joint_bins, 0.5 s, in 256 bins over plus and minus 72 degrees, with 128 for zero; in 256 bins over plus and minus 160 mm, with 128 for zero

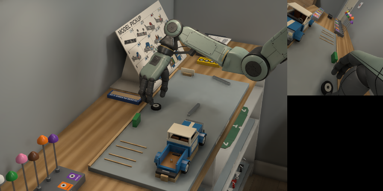R joints -1 31 74 37 -96 -73, 662 131 70, 0 0 -100, 17 99 0, 50, tips 20 22 149, 31 91 150, 8 91 150, -13 49 80. Torso joints 683. Camera -189 1365 937, 51 -70 -50, -81 -59 -2

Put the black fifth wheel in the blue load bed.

128 127 122 128 133 124 111 128 128 128 128 128 128 128 128 128 128 128 128 128
